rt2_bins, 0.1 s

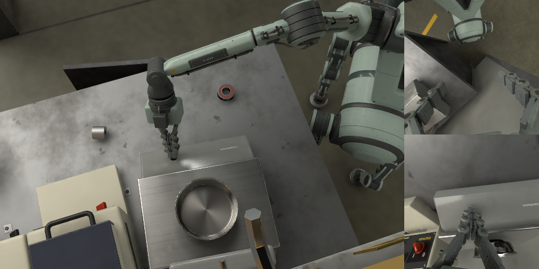R 580 -602 83, 45 25 -86, -21 96 17, 0. L 407 -29 301, 0 0 -100, 0 100 0, 116. Camera 872 -417 1169, -31 -11 -94, -31 95 -1

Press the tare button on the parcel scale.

0 117 127 138 128 128 128 167 128 128 128 128 128 128 0
